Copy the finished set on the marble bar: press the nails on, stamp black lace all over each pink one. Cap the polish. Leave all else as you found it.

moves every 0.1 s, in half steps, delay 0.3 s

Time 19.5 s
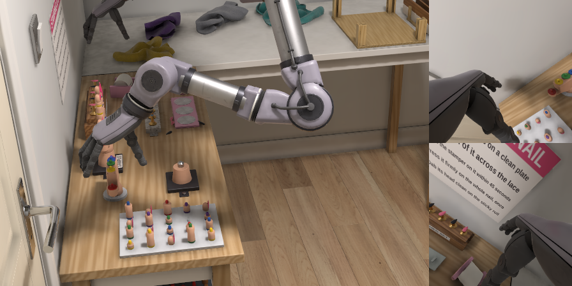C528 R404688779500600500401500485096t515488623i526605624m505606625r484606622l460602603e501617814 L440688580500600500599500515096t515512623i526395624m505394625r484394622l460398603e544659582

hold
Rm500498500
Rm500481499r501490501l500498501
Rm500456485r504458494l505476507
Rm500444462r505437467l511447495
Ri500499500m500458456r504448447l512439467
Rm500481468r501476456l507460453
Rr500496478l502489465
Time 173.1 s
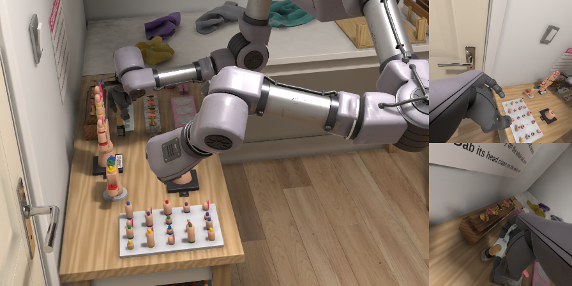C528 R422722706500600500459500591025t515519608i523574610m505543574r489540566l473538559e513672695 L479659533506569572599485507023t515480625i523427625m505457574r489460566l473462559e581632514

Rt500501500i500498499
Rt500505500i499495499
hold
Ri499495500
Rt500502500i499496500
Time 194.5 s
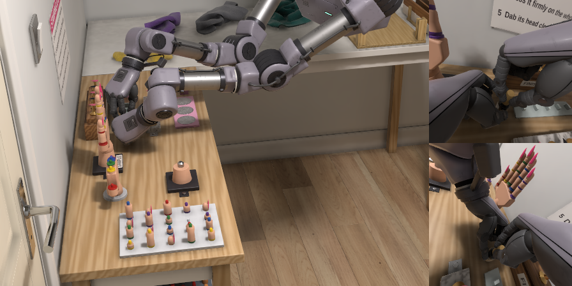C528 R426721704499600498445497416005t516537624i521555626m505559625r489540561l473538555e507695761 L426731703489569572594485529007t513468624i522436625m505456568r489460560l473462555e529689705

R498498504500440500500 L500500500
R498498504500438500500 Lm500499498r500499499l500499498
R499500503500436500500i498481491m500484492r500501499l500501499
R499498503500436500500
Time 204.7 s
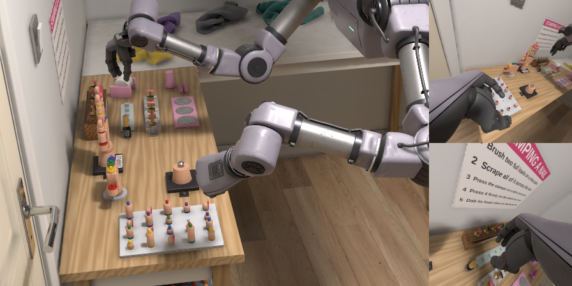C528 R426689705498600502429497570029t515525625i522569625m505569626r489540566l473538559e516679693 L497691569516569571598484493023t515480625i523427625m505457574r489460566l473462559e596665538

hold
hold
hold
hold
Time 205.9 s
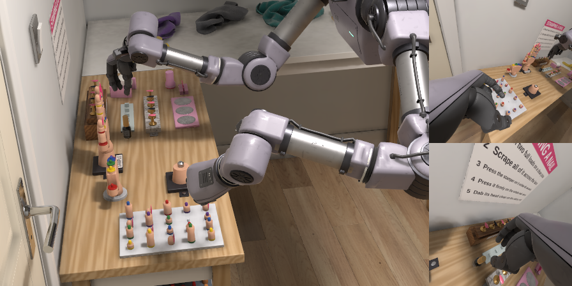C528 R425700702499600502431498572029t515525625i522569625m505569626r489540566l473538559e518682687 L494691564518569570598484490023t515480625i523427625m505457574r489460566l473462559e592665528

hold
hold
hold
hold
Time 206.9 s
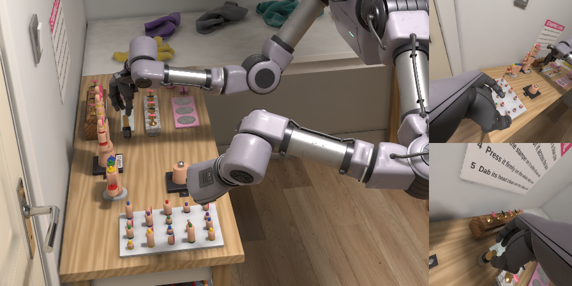C528 R425715703499600502436497577029t515525625i522569625m505569626r489540566l473538559e521685689 L494691564518569570598484490023t515480625i523427625m505457574r489460566l473462559e592665528

hold
Rt500503500i500498500m500497500
Rt500506500i500495500m500494500
Rt500506500
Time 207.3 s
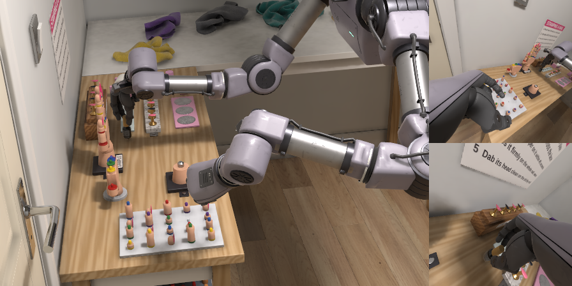C528 R425721703499600502438497578029t515525625i522569625m505569626r489540566l473538559e521685689 L494691564518569570598484490023t515480625i523427625m505457574r489460566l473462559e592665528

Rt500506500i499495500m500494500
Rt500505500i499495500m500494500
Rt500505500i499495500m500494500
Rt500505500i499494500m500494500
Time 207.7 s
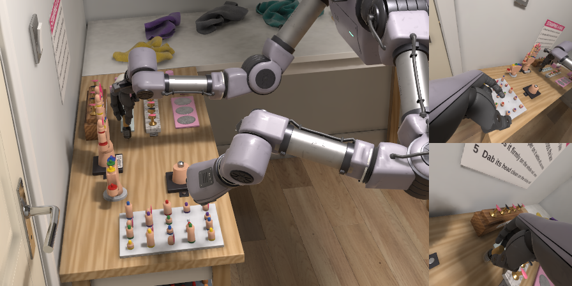C528 R425721703499600502438497578020t515530625i522565625m505564626r489540566l473538559e521685689 L494691564518569570598484490023t515480625i523427625m505457574r489460566l473462559e592665528

Rt500500499i499494500m500499499
Ri499494500
Rt500504499i500498499m500496498
Rt501514497i500496498m500492498r500500499l500500499
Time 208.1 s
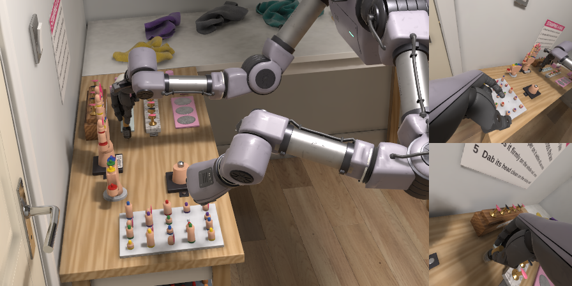C528 R425720703499600502438497578010t515534625i521559626m505559627r489540566l473538559e521685689 L494691564518569570598484490023t515480625i523427625m505457574r489460566l473462559e592665528

Rt502521494i500494497m500490497r500500497l500500497
Rt502521493i499493497m500490496
Ri499492497m500489495r500500497
Rr500500497l500500498
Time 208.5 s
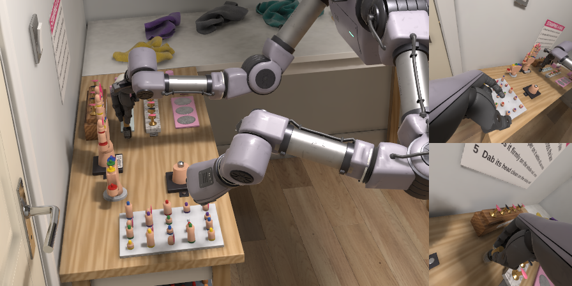C528 R425720703499600502438497578009t515533625i521556625m505558626r489540566l473538559e521685689 L494691564518569570598484490023t515480625i523427625m505457574r489460566l473462559e592665528

Rl500500498
Rr500500497l500500498
R501502502r500501497l500501498
R503510501
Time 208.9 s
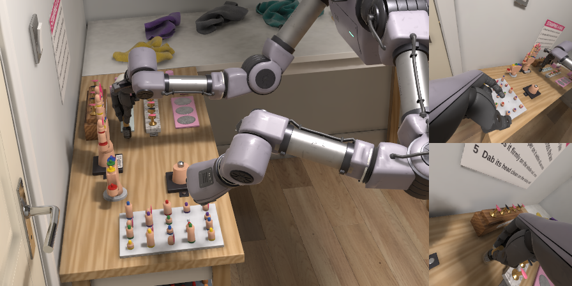C528 R425720703499600502438497578006t515535625i521555625m505558626r489540562l473538556e521685689 L494691564518569570598484490023t515480625i523427625m505457574r489460566l473462559e592665528

R506516499r500501498l500501498
R506516499500498500500t502521492i499492497m500488494r500501498l500501498
R507516500500488500500t502524491i499491496m500487494
R507516500499450498500t502526490i499490496m500486494r500501499
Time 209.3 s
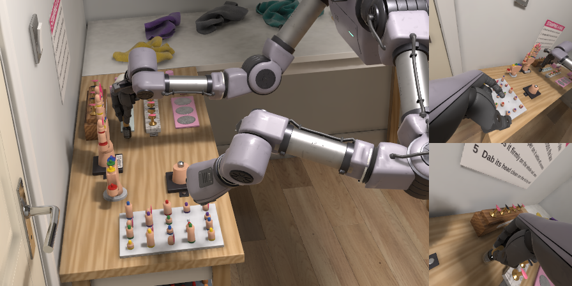C528 R425721703498600502438497578006t515535625i521555625m505558626r488541558l473539553e522685689 L494691564518569570598485490023t515480625i523427625m505457574r489460566l473462559e592665528

R507516500499410498500r500501499l500501499
R509514499499390498500m500487494
R509514499500384500500
R510516501500382500500
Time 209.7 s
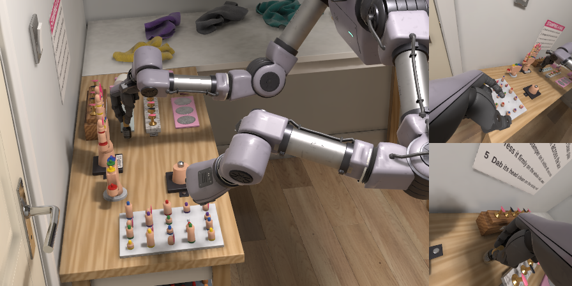C528 R425721702498600502421497561006t515535625i521555625m505557626r488542556l472540552e525688690 L494691564518569570598485490023t515480625i523427625m505457574r489460566l473462559e592665528

R510514501500382500500
R508516502501382497500
R508516502499384498500
R508514502499384498500
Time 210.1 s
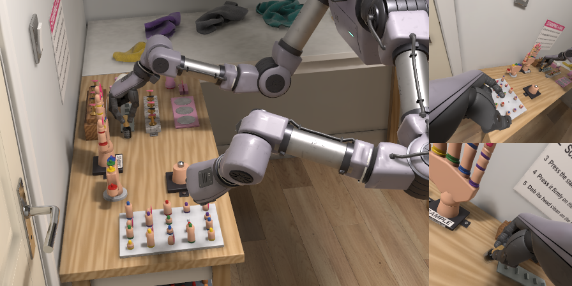C528 R426721702497600500402497483005t516536625i521555625m505557626r488543556l472540551e529694704 L494691564518569570598485490023t515480625i523427625m505457574r489460566l473462559e592665528

R506514503499386498500
R506516503498396497500
R505516504498410497500
R506512503499426498500t500525489
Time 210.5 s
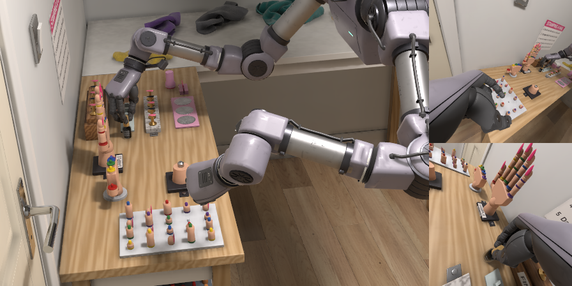C528 R426721703497600499447498415005t516536625i521555625m505557626r488543556l472540551e519687719 L494691564518569570598485490023t515480625i523427625m505457574r489460566l473462559e592665528

R504504500499456498500t501525489i499488495
R502498499t501517494i499492497m500491496
Rt500504499i500498499m500498499
Rt500499500i500501500m500500499
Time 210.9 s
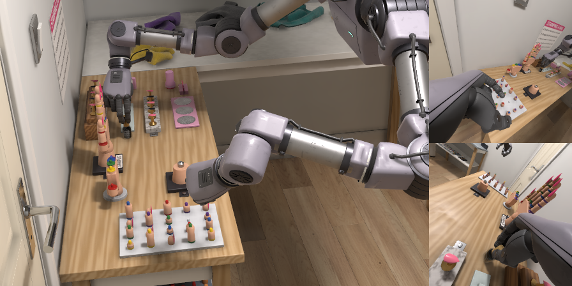C528 R426721703499600497503497400005t517536624i521556625m505557626r488543556l472540551e503669719 L494691564518569570598485490023t515480625i523427625m505457574r489460566l473462559e592665528

Rm500501500
Rt500499500i500501500
Ri500501500m500501500
Rt500497500i500504500m500504500
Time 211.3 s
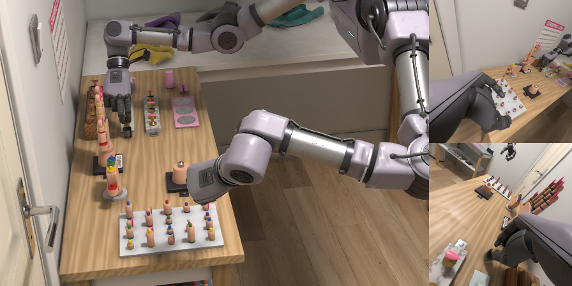C528 R426720703500600497506497400009t517534625i521557625m505558626r488543556l472540551e500666718 L494691564518569570598484490023t515480625i523427625m505457574r489460566l473462559e592665528

Rt499493499i501508499m500508499r500499504l500499503
Rt499493499i501509500m500509499r500499505l501498505
Rt499496499i501506500m500504499r500499506l501498506
Rt499499500r500499505l500498505
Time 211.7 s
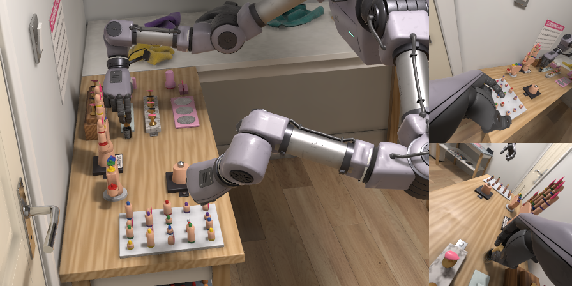C528 R426720703500600497506497400013t517532625i522559625m505561626r488543556l472540551e500665718 L494691564518569570598484490023t515480625i523427625m505457574r489460566l473462559e592664528

Rr500499505l500499504
R498500501500510500500i500499500r500499504
R498500501500540500500
R502502499500568500500
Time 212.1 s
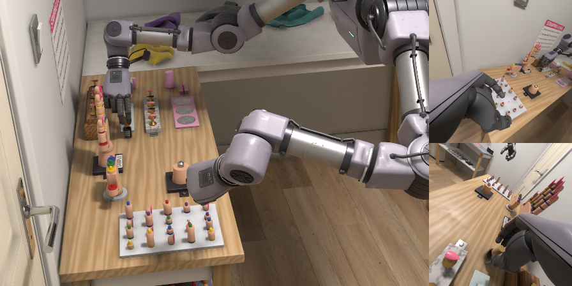C528 R426720703500600497506497400025t516527624i522567625m505567625r489541563l473538558e500665718 L494691564518569570598484490023t515480625i523427625m505457574r489460566l473462559e592664528

R505504497500584500500
R501502495500600500500
R497500495500612500500
R498502497498616501500
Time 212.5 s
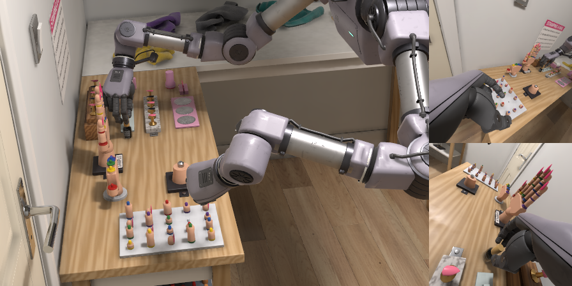C528 R426720703500600498472498404024t515527624i522566625m505567625r489540566l473537559e507675720 L494691564518569570598484490023t515480625i523427625m505457574r489460566l473462559e591665528

R498502497501616502500
R497502499501618502500
R496500498501618502500
R497500499502616499500
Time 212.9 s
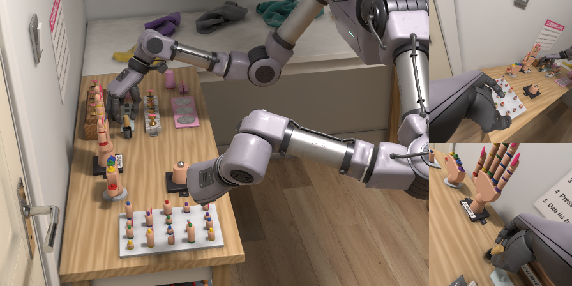C528 R426721703498600498412498452024t515527624i522566625m505567625r489540566l473537559e524690716 L494691564518569570598484490023t515480625i523427625m505457574r489460566l473462559e591665528

R497500499503614498500
R496500498503614498500
R496500498503594501500t500502500i500498500m500498500
R497500499503550501500t500504500i500496500m500496500
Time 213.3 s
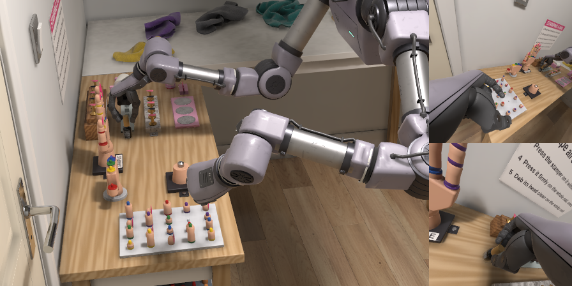C528 R426721703498600499406498535024t515527624i522566625m505567625r489540566l473537559e529692698 L494691564518569570598484490023t515480625i523427625m505457574r489460566l473462559e591665528

Rt500504500
R503500501502502499500t500504500i500496500m500496500
Rt500504500i500496500m500496500
Rt500504500i500496500m500496500
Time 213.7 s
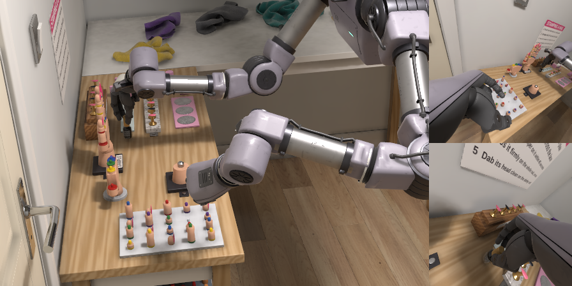C528 R425721703498600501437497578019t515530624i522563625m505564625r489540566l473537559e522686690 L494691564518569570598485490023t515480625i523427625m505457574r489460566l473462559e592665528

Rt500504500i500496500m500496500
Rt500499500i500496500m500496500
Ri500495500m500501500
Rt500509498i500497499m500498499
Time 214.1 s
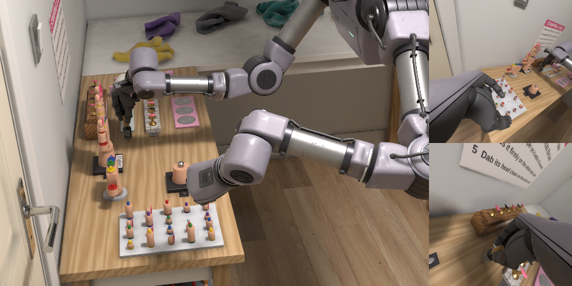C528 R425720703498600502438497578011t515534624i521559625m505560625r489540566l473537559e522686689 L494691564518569570598484490023t515480625i523427625m505457574r489460566l473462559e592665528

Rt502520493i500495497m500494497r500500497l500500498
Rt502521493i500494497m500492497
Rt502516494r500500497l500500497
Ri499491497m500491496r500500497
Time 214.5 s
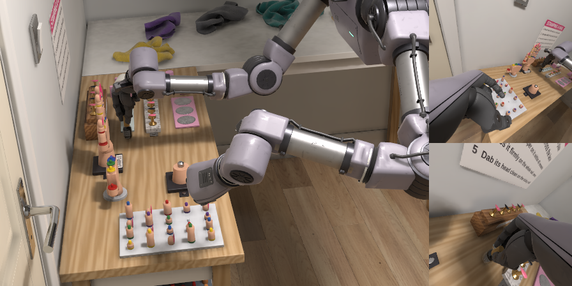C528 R425720703498600502438497578009t515534624i521557625m505559625r489540566l473537559e522686689 L494691564518569570598484490023t515480625i523427625m505457574r489460566l473462559e592665528

Rt502515495l500500498
Rt502516495r500500497l500500498
Rt502517494m500491496r500501497l500500498
R500504500t502518494l500500498
R504512500t502518493m500490495r500501497l500501498
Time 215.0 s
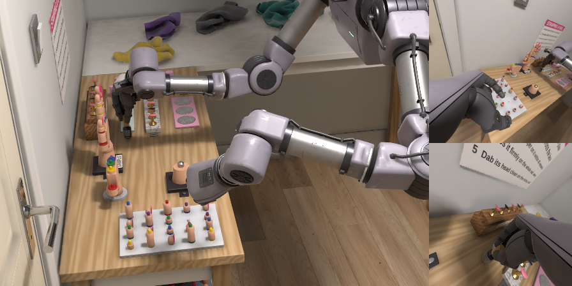C528 R425720703498600502438497578007t515536624i521557625m505559625r489540561l473537556e522686689 L494691564518569570598484490023t515480625i523427625m505457574r489460566l473462559e592665528

R506518499t502520492i499490496l500501498
R507516500499496498500t502522491i499489496m500489495r500501498
R505516501501474497500l500501499
R506516503501434497500r500501499l500501499
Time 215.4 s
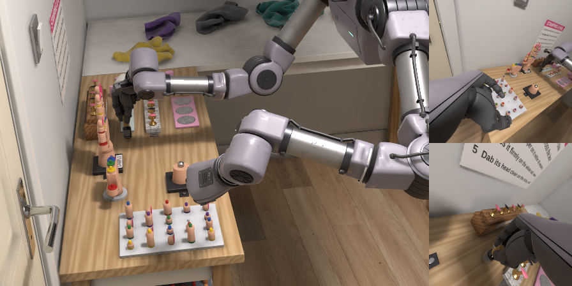C528 R425721703497600502438497578006t515536624i521557625m505558624r488542557l473538553e522686689 L494691564518569570598485490023t515480625i523427625m505457574r489460566l473462559e592664528

R508516502501400497500
R511516503499386498500
R509516504500384500500
R507516505500384500500
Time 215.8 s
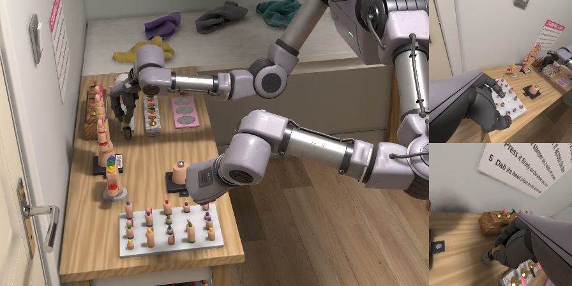C528 R425721702497600501416497555006t515536624i521556625m505558624r488543556l472539552e526689691 L494691564518569570598485490023t515480625i523427625m505457574r489460566l473462559e592665528

R507516505501384497500
R507516505501384497500
R506516506499382498500
R507516508499384498500
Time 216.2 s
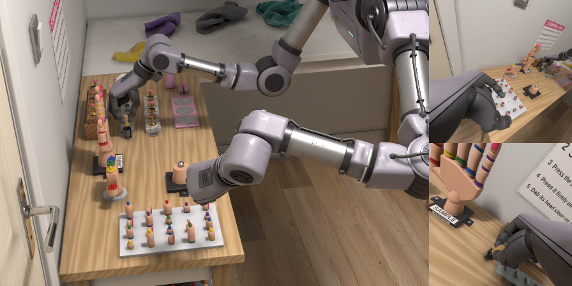C528 R426721702497600500403497476006t516536624i521556625m505558624r488543556l472539551e529694706 L494691564518569570598485490023t515480625i523427625m505457574r489460566l473462559e592665528

R506514506499392498500
R504514507498404497500
R504516507498416497500
R505510504499436498500
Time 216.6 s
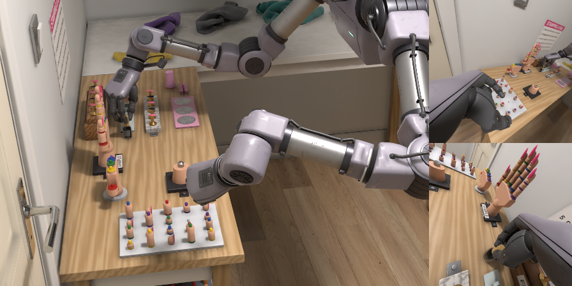C528 R426721703498600499454498411006t516536624i521556625m505558624r488543556l472539551e518685720 L494691564518569570598485490023t515480625i523427625m505457574r489460566l473462559e592665528

R504502502502468499500
R503500501t501512496i500494498m500495498
R500500500t501500500i500499500m500499500
Ri500501500m500501500
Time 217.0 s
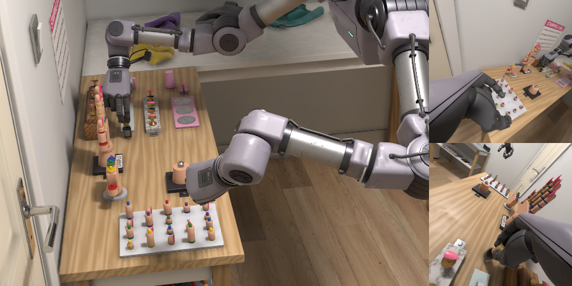C528 R426720704499600497505497400006t516536624i521557625m505558624r488543556l472539551e501667719 L494691564518569570598485490023t515480625i523427625m505457574r489460566l473462559e592665528

R500500500t500500499
Rt500500499i500501499m500501499
Rt500499500i500501500
Rt500496500i501506500m500505500r500500501
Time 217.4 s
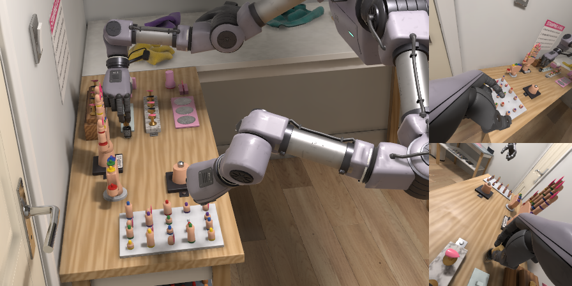C528 R426720704500600498506498400009t516534624i521558625m505559625r488543556l472539551e500665718 L494691564518569570598484490023t515480625i523427625m505457574r489460566l473462559e592665528

Rt499493500i501509500m500508500r500498505l500499504
Rt499494500i501507500m500506501r500497506
Rt499497500i500503500m500502500r500498507l500499505
R500500500500518500500m500499501r500499505l500499505
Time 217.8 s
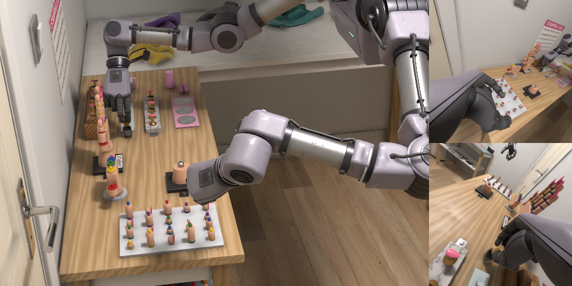C528 R426720704500600498506498400015t516532624i522561625m505562624r488543556l472539551e500665718 L494691564518569570598484490023t515480625i523427625m505457574r489460566l473462559e592664528

R500502500500548500500r500500504
R503504498499570498500
R502502496497586499500
R500500496500602500500r500500501
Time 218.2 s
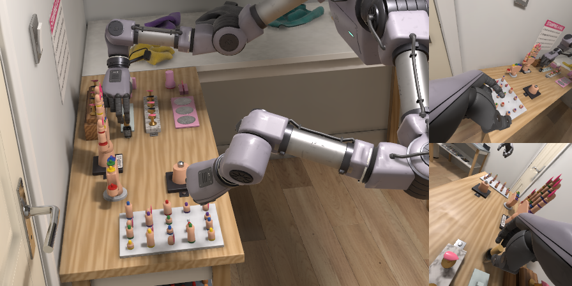C528 R426720704499600498496498400024t515527624i522566625m505566625r489540564l473538558e501667719 L494691564518569570598485490023t515480625i523427625m505457574r489460566l473462559e592664528

R500502496500612500500
R500502496499616503500
R498500497501614502500
R496500498500616500500
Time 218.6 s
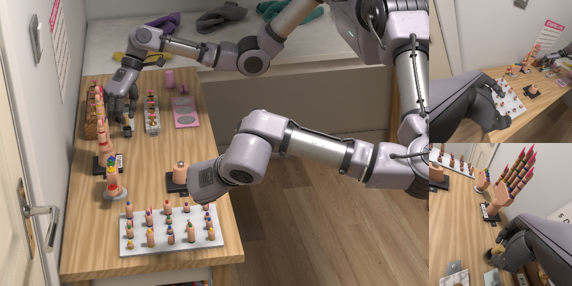C528 R426720703499600498435498424023t515528624i522566625m505566625r489540566l473538559e517684721 L494691564518569570598484490023t515480625i523427625m505457574r489460566l473462559e592665528

R496500498500616500500
R496502498503618501500
R496502498504616500500
R496500498503616498500t500499501i500501501m500499500
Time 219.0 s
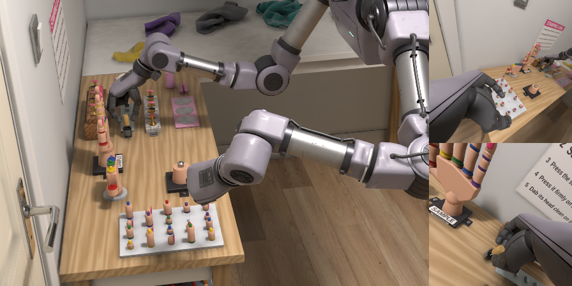C528 R426720703498600498400498498023t515528624i522566625m505566625r489540566l473538559e528693707 L494691564518569570598484490023t515480625i523427625m505457574r489460566l473462559e591665528

R497498499502586499500t500502501i500497501m500496500
R497498499503542501500t500504500i500495500m500495500
Rt500506500i499493500m500495500
Rt500506500i499493500m500494500
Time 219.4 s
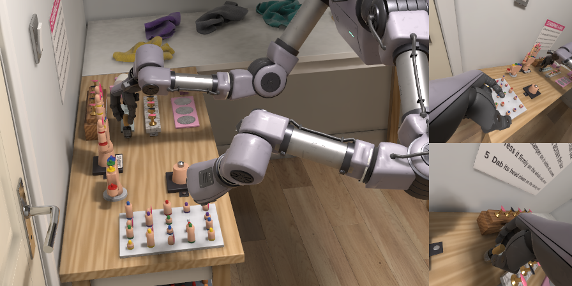C528 R425721703498600500430498571024t515527624i522567626m505565625r489540566l473538559e525688692 L494691564518569570598484490023t515480625i523427625m505457574r489460566l473462559e592665528

Ri499494500m500494500
Rt500505500i499493500m500497500
Rt500500499i499493499m500500499
Rt501508498i500496499m500496498
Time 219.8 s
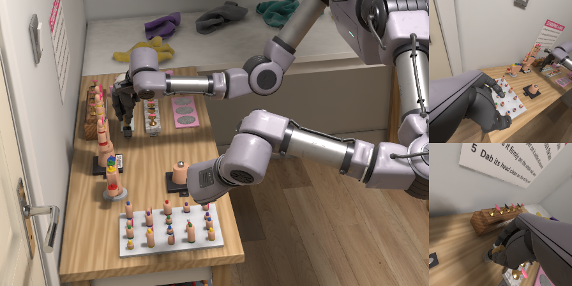C528 R425721703498600502438497578011t515533625i521559626m505559626r489540566l473538559e522686689 L494691564518569570598484490023t515480625i523427625m505457574r489460566l473462559e592665528

Rt502517494i499493496m500491496r500500497l500500498
Rt502521493i499493496m500490496
Rt502519493r500500497l500500497
Ri499491497r500500497
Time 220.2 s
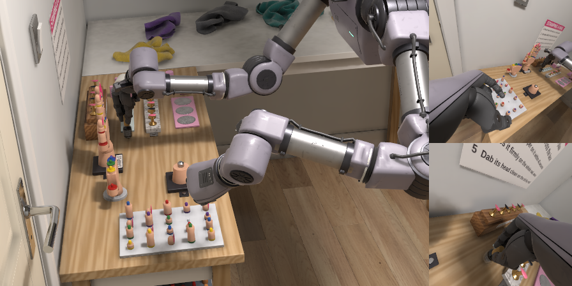C528 R425721703498600502438497578009t515533625i521555626m505558625r489540566l473538559e522686689 L494691564518569570598484490023t515480625i523427625m505457574r489460566l473462559e592665528

Rt501518494m500490496r500500497l500500498
Rr500500497l500500498
hold
Rm500490495r500501497l500501498
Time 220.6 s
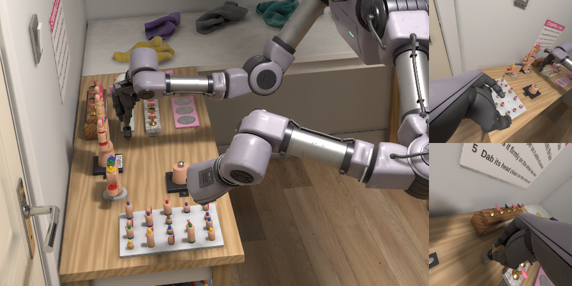C528 R425721703498600502438497578007t515535624i521555625m505558626r489540562l473538556e522686689 L494691564518569570598484490023t515480625i523427625m505457574r489460566l473462559e592665528

R502504499
R504510500t502518494r500501498l500501498
R504514500
R505514501501496497500t502520493i499491496m500489495r500501499l500501498
R507514500501474497500t502523492i499490496r500501499
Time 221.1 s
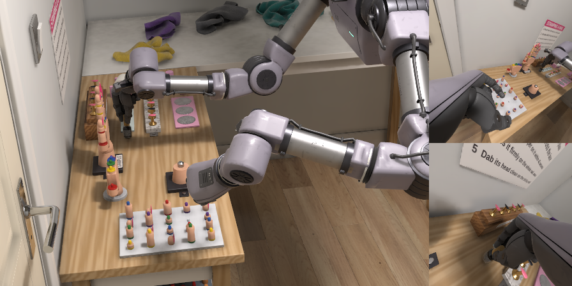C528 R425721703498600502438497578007t515534624i521555626m505557626r488541558l473538554e522686689 L494691564518569570598484490023t515480625i523427625m505457574r489460566l473462559e592665528

R507514500499434498500t502525490i499489495m500488494r500501499l500501499
R510514501499400498500r500501499l500501499
R510514501502386499500
R510514501502384499500
